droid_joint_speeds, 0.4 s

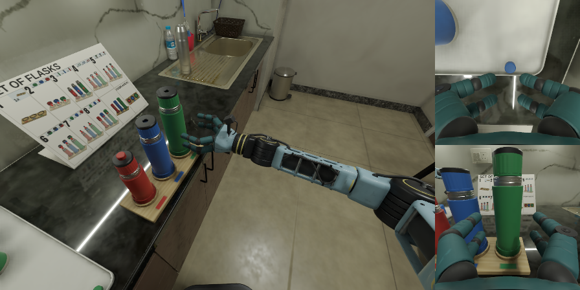R joints 55 39 -76 100 6 8 147, 539 60 995, 42 91 0, 91 -42 0, 82, tips 19 -49 131, 19 49 131, -19 48 131, -19 -49 131. L joints 98 82 -110 56 -81 80 39, 390 665 882, 0 -1 -100, 41 91 -1, 30, tips 19 24 109, 19 -23 109, -19 -23 109, -19 23 109. Torso joints 667. Base. Camera 133 0 1366, 68 -2 -74, -3 -100 0

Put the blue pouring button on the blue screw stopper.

[0.00, 0.00, 0.00, -0.01, 0.00, 0.00, 0.00, 0.27, 0.000, 0.000, 0.000, 0.000, 0.000, 0.000, 0.000, 0.000, 0.000, 0.000, 0.000, 0.000, 0.02, -0.02, -0.06, -0.04, 0.03, -0.02, -0.02, 0.73, 0.000, 0.000, 0.000, 0.000, 0.000, 0.000, 0.000, 0.000, 0.000, 0.000, 0.000, 0.000, 0.000, 0.000, 0.000, 0.000]
